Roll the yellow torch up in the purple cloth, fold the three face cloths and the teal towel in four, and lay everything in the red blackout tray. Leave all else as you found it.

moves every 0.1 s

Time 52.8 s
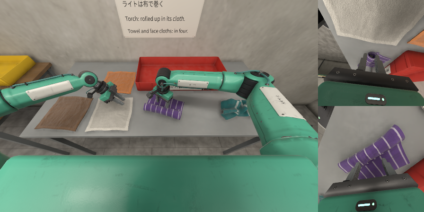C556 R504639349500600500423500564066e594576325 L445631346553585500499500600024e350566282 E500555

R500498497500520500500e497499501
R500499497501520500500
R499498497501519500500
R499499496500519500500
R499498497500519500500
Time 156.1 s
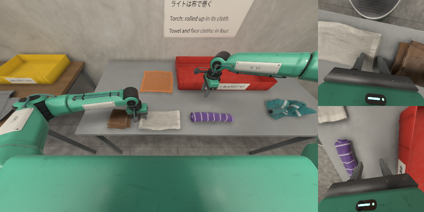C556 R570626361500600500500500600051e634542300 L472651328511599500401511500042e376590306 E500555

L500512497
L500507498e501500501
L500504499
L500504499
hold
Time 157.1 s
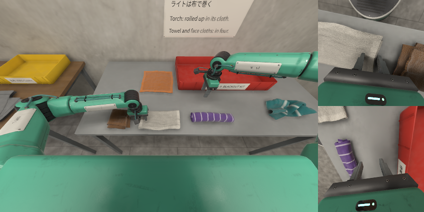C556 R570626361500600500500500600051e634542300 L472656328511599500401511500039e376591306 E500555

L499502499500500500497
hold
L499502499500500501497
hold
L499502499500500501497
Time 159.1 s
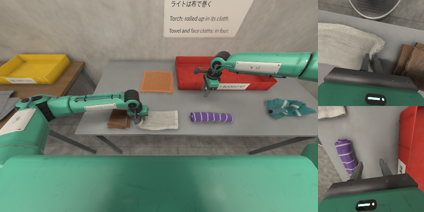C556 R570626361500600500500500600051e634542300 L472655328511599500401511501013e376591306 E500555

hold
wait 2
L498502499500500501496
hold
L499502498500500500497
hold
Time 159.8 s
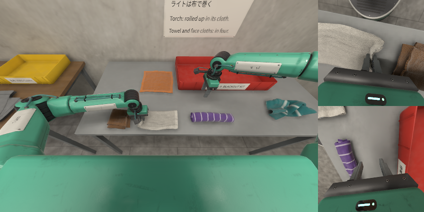C556 R570626361500600500500500600051e634542300 L472655328511599500401511501008e376590306 E500555

hold
hold
L503495499500500502497
L508488499500500503500
L514482499500500504500
L517477499500500505500
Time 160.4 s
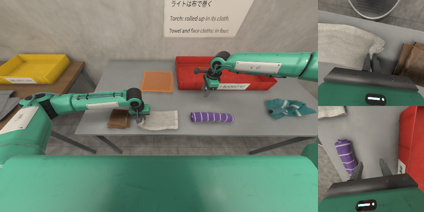C556 R571626361500600500500500600051e635542299 L475651328508600500400508501006e380590309 E500555

L519475499500500505500
L518476499500500505500
L518478499500500506500
L517481499500500505500
L511488499500500503500
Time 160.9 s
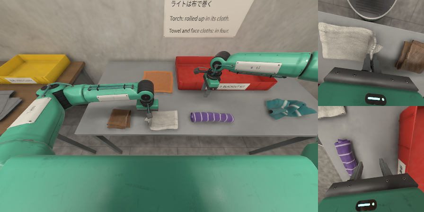C556 R570626361500600500500500600051e634542299 L485640328498600500400498501006e393586319 E500555

hold
R499499499
hold
hold
hold
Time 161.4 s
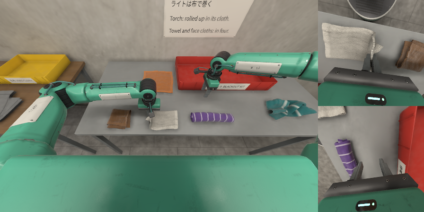C556 R571626361500600500500500600051e634542299 L486639328497600500400497501006e395585319 E500555

hold
R499499499
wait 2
L507494499500500503500
L515488499500500505500
L520486499500500506500e528491515
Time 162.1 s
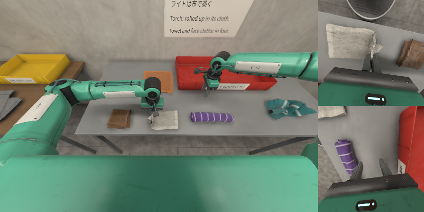C556 R570626361500600500500500600051e634542299 L490636328493600500400493501006e400584322 E500555

L519489499500500505500e529491513
L519492500500500505500e529491512
L518494499500500505500e529487512
L518497499500500506500e529481513
L518500499501500506500e529487510
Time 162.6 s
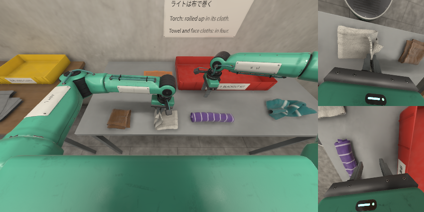C556 R570626361500600500500500600051e634542299 L500633328483599500401483501006e415577329 E500555

L518503500501500505500e529496506
L518505499500500505500e529500504
L518508499500500505500e530494505
L518510499500500505500e531489505
L518512499500500505500e531494503
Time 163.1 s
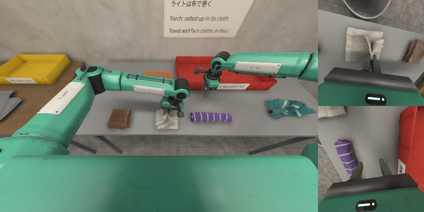C556 R570626361500600500500500600051e634542299 L510638328474597500403474501006e430574331 E500555

L518514499500500505500e531502500
L518516499500500505500e531508498
L518517499500500505500e530508497
L516517499501500505500
L515515499501500504500
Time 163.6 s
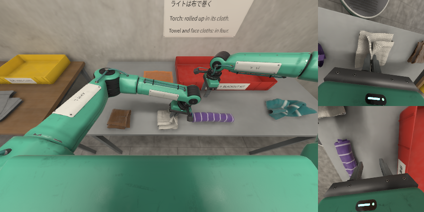C556 R570626361500600500500500600051e634542299 L518646328466594500406466501006e446577330 E500555

L512511499500500503500
L508508499500500502500
L504504500
hold
L499499499
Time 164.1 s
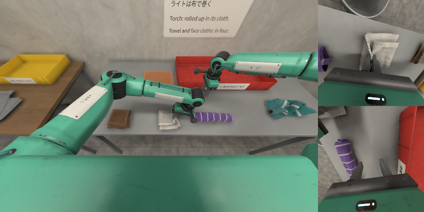C556 R570626361500600500500500600051e634542300 L523650328463593500407463500006e452579329 E500555

hold
hold
hold
L499498499500500500540
L499497499500500501540
R499499499 L499495499500500501540
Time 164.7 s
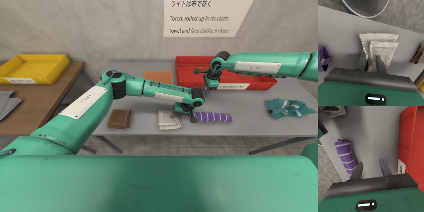C556 R570626361500600500500500600051e634542300 L523649328463593500407463500030e452579329 E500555

L499495499500500500523
L499496499
hold
hold
hold
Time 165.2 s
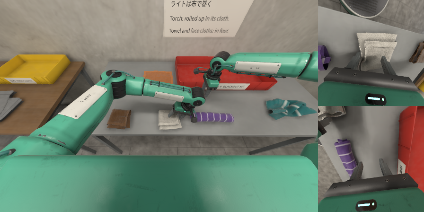C556 R570626361500600500500500600051e634542300 L523648328463593500407463500064e452578329 E500555

R499499499500500500496 L503489499500500500496
L506478501500501500500e508479503
L502471508499506499500e503467506
R499499499500500500496 L494472516498511498496e492471506
R499499499 L485480522497515497500e481481506
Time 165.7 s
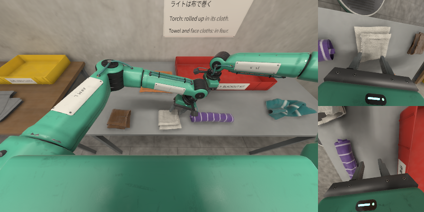C556 R570627361500600500500500600043e633542300 L522637333464593502407464511056e451568331 E500555

R497498500500500500496e497499503 L479488526497517496496e475487505
R491499505 L476493527497518497500
R484499510 L477492527497518497496
R480502512 L477494525496518497500
R480501513500501500500 L476492526496518496496
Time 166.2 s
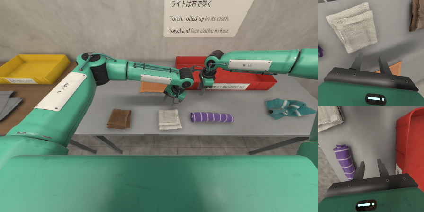C556 R564627366500600500501500600039e629542304 L511633347472596506414472543044e437562333 E500555

R480500513 L476492526497518497500
R480500513501501500497 L477493526497518497496
R480500513 L477493525497518497500
R480500513 L477493526497518496496
R480500513 L477494526497518496500
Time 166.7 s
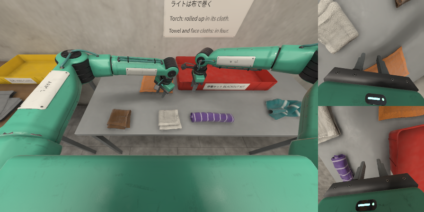C556 R554628373500600500502500600036e620543312 L500630361481598508432481570036e423560332 E500555

R480501513 L477495526496518497500
R480501513500501500500e477500515 L478497525496518497500
R480501513e476501515 L479499525497518497500
R480500513 L480500525497518497500
R480500512 L480501525497518497500
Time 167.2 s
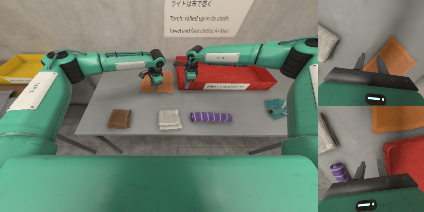C556 R544629380500600500503500600036e610543319 L489629375489599507457489590036e413559331 E500555

R480500513 L480501525497518496500
R481500513 L480501524497518496500
R481501513501501500500 L480501525497518497500
R481501513 L481502524497518497500
R480501512 L482501522497517497500
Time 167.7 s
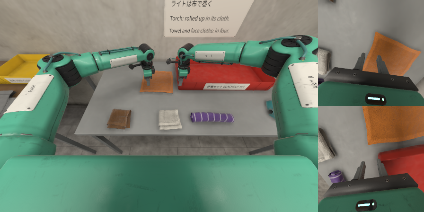C556 R534629388500600500504500600036e599546325 L479631389497600503488497599036e409562329 E500555

R480500513 L483501520497515497500
R481500513500501500500 L487500515498512498500
R483500512 L491500510499508499500
R489500506 L496499505500505499500
R496499501
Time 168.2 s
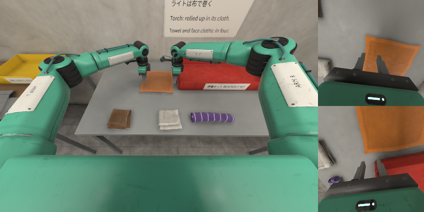C556 R526630393500600500504500600036e589548328 L474631395501600500505500600036e409563329 E500555

R500499499
hold
hold
B505500500
B513501500
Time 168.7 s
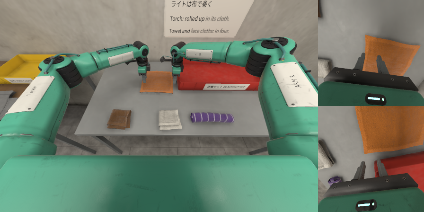C556 R526630394500600500504500600036e589549329 L474631395501600500505500600036e409563329 E500555

B523502500
B531502500
L499501501 B539503501
B545503501
B548503501
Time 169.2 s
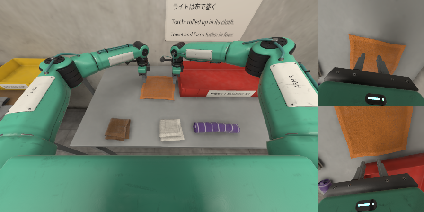C556 R526630394500600500504500600036e589549326 L474631395501600500505500600036e409564327 E500555

B550503501
B549504501
B546503500
R500498498 B542503500
B537503501
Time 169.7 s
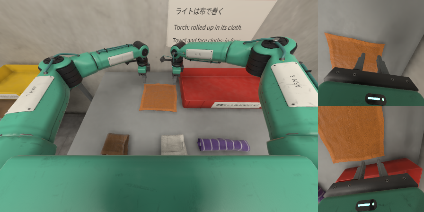C556 R526630393500600500504500600036e589548326 L474631395500600500505500600036e409563326 E500555

B529502501
B520501500
B510500500
hold
hold
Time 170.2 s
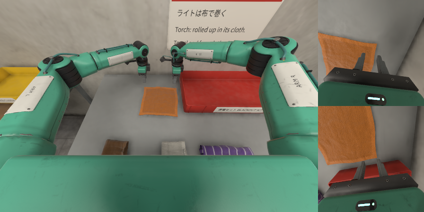C556 R526630393500600500504500600036e589548328 L474631395500600500505500600036e408563329 E500555

hold
hold
hold
R501506501499500500500 L500506501499500500500
R501512501498500500500 L501512501498500500500
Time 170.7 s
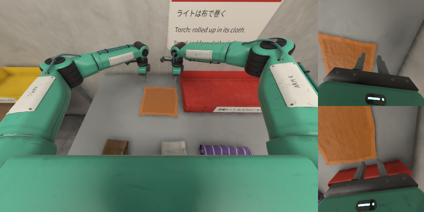C556 R526632394500600499504501600036e588549329 L474633396500600499505501600036e409564329 E500555

R502521503497500500500 L502520503497500500500
R502526505496500500500 L503525505496500501500
R503529505496501500500 L502529504496500501500
R502529504497501500500 L503529503497501500500
R502526502 L501526502
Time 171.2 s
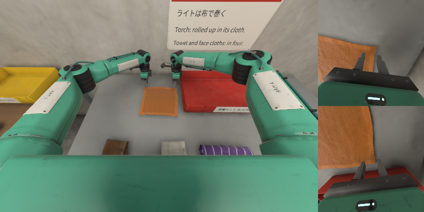C556 R527646397499600492505508600036e582559330 L475647398500600492505508600036e418572330 E500555

R501523500499500500500 L500522501499500500500
R500518499 L500518499
R499514499 L501513499
R500508499 L500509499e508503500
R500505498 L500505499
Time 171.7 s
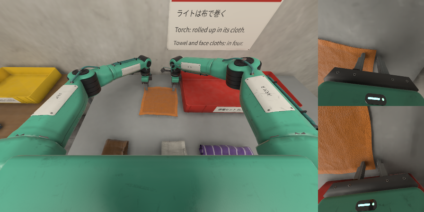C556 R527654397499600492505508599036e579566330 L475656398500600492505508600036e422577329 E500555

R501504499 L500503499
R500504499 L500504498
hold
hold
R500503499500500500497 L500503499500500500497
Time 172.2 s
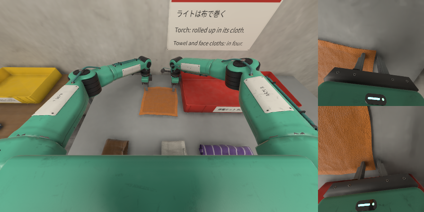C556 R527655397500600492505508600035e579567331 L475656399500600492505508600035e422577330 E500555

L500503499500500500496
R500503499500500500497 L500503499500500500497
hold
R500503499500500500497 L500503499500500500497
hold
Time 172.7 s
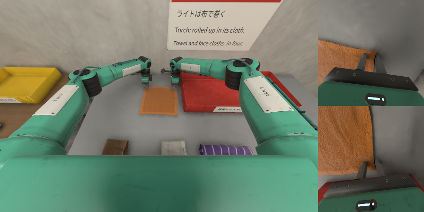C556 R527655398500600492505508600026e579567331 L475656399500600492505508600027e423577330 E500555

R500502499500500500497 L500503499500500500497
hold
R500503499500500500497 L500503499500500500497
hold
R500502499500500500497 L499503499500500500497
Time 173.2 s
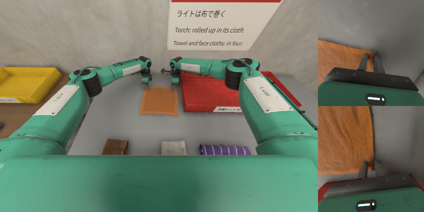C556 R527655398500600492505508600018e579567331 L476656399500600492505508600019e423577330 E500555

hold
R500502499500500500496 L499503499501500500496
L499502499
R500502499500500500496 L499502499500500500496
hold
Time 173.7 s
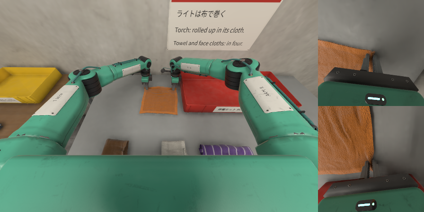C556 R527655397499600491505509599011e578567331 L475656399500600491506508599011e422577330 E500555

R501502499501500500497 L500502500500500500497
hold
R501502499500500500497 L499503499501499500497
L499502499
hold
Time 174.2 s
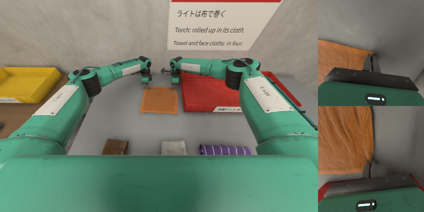C556 R527655397499600492505508599004e579567331 L476656399500600492505508600004e422577330 E500555

R500501499 L499502498
R500497495502500499500 L499496495501500501500
R500491491503500499505 L499490491503500501505
R500484485504500500500 L499483485504500500500
R499478481505500500500 L498479481505500499500
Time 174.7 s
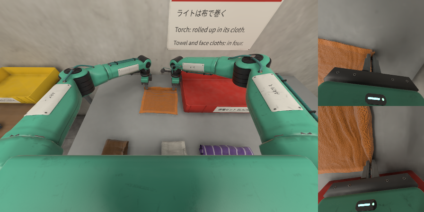C556 R527651393500600496505504600005e584562329 L475652394500600496505504600004e416575329 E500555

R499477479506500500500 L498478480506500499500
R499479480505500500500 L499479480505500500500
R499482481505500500500e513481496 L499481480505500500500e479488495
R499484481505500500500 L499483481505500500500e481489495
R499485480505500499500 L498485481506500500500e484490496
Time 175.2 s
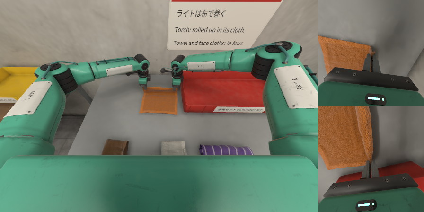C556 R527641383500600506505494600004e594551327 L475642384500600506505494600004e402568326 E500555

R499486480505500499500 L499487481505500500500
R499488481506500500500 L499488481505500499500
R499490481506500500500 L499491481505500499500
R499493480506500500500 L499494481506500500500
R499496480505500499500 L499496480506501500500
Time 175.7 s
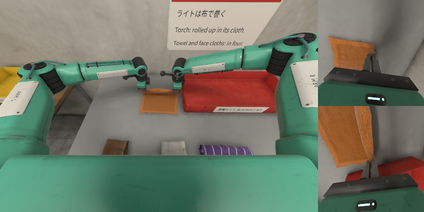C556 R526636373501599517505483598004e600544324 L474638375501599517505483599004e393565323 E500555

R499499481505500499500 L499498481506500500500
R499500481505500500500 L499500481505500500500
R499502481506500500500 L499503481505500500500
R500505480506500500500 L499505480505500500500
R499507480506500499500 L499507480506500500500e491502495
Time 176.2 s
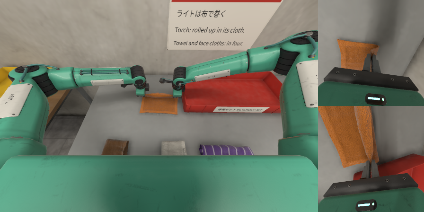C556 R525638364501596526505474596004e603542323 L473639365501597526505474596004e388566320 E500555

R499509480505500499500 L498509481506500499500
R499512481505500500500 L499511481506500499500
R499513481506500500500 L499514481505500500500
R499514481506500500500e498509502 L499515481505500500500
R499515481506500499500e496511503 L499515481506500500500
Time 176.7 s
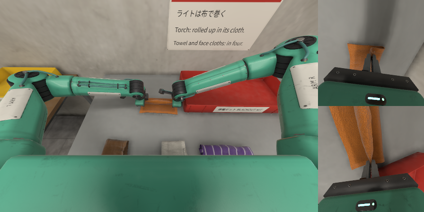C556 R525645354502593536505464593004e603545323 L473646356502594535505465593004e384570318 E500555

R499515482505500499500e497512503 L499514482506500500500
R499513484505500500500e495511503 L499513484505500500500
R500511487504500500500e498510502 L499511488504500500500
R500508490 L500508491
R500504495501500500500 L500504495501500500500
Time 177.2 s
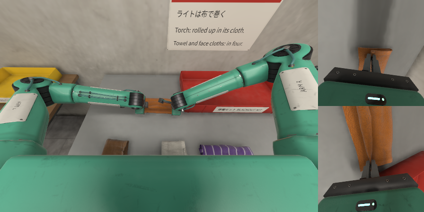C556 R524651348502591542505458591004e602551324 L472652349502591542504458591004e383575316 E500555

hold
hold
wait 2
R500499496 L500499496
R500499493 L500499493
hold
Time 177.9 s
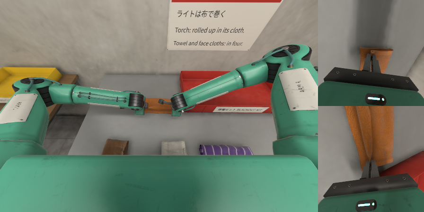C556 R524651347502591542505458591004e602552324 L472652348502591542505458591004e383576315 E500555

L500499497
hold
hold
R500498499501500500540 L500498499501500500540
R500496499501500500540 L500496499501500500540
R500495499500500500538 L500495499500500500540
